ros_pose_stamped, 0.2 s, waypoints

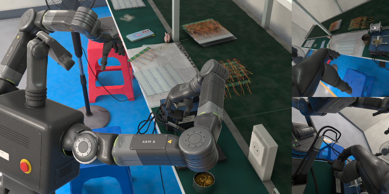R 440 -341 136, 7 9 -99, -32 95 7, 30, tips 15 24 124, 24 68 125, 7 68 125, -10 42 56, -22 42 51. L 430 -75 291, 0 0 -100, -100 0 0, 96, tips 15 12 123, 21 -106 124, 4 -106 125, -13 -107 122, -28 -104 102. Camera -508 -830 999, 67 44 -59, 53 -85 -4
right_pose: {position: {x: 0.4397, y: -0.3407, z: 0.1364}, orientation: {x: -0.160, y: 0.985, z: 0.040, w: 0.044}}
right_gripper: {position: 0.0296}
right_thumb: {thumb_x: 0.0151, thumb_y: 0.0238, thumb_z: 0.1242}
right_index: {index_x: 0.0236, index_y: 0.0685, index_z: 0.1253}
right_middle: {middle_x: 0.0067, middle_y: 0.0682, middle_z: 0.1246}
right_ring: {ring_x: -0.0100, ring_y: 0.0419, ring_z: 0.0561}
right_little: {little_x: -0.0219, little_y: 0.0421, little_z: 0.0507}
left_pose: {position: {x: 0.4304, y: -0.0749, z: 0.2909}, orientation: {x: -0.707, y: 0.707, z: 0.001, w: 0.001}}
left_gripper: {position: 0.0960}
left_thumb: {thumb_x: 0.0150, thumb_y: 0.0120, thumb_z: 0.1231}
left_index: {index_x: 0.0211, index_y: -0.1056, index_z: 0.1242}
left_middle: {middle_x: 0.0040, middle_y: -0.1062, middle_z: 0.1253}
left_ring: {ring_x: -0.0126, ring_y: -0.1069, ring_z: 0.1215}
left_little: {little_x: -0.0282, little_y: -0.1044, little_z: 0.1022}

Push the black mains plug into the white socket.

right_pose: {position: {x: 0.4397, y: -0.3412, z: 0.1481}, orientation: {x: -0.160, y: 0.985, z: 0.041, w: 0.044}}
right_gripper: {position: 0.0147}
right_thumb: {thumb_x: 0.0199, thumb_y: 0.0647, thumb_z: 0.1069}
right_index: {index_x: 0.0213, index_y: 0.0494, index_z: 0.1186}
right_middle: {middle_x: 0.0055, middle_y: 0.0486, middle_z: 0.1161}
right_ring: {ring_x: -0.0105, ring_y: 0.0414, ring_z: 0.0567}
right_little: {little_x: -0.0216, little_y: 0.0422, little_z: 0.0506}
left_pose: {position: {x: 0.4302, y: -0.0751, z: 0.2908}, orientation: {x: -0.707, y: 0.707, z: 0.002, w: 0.001}}
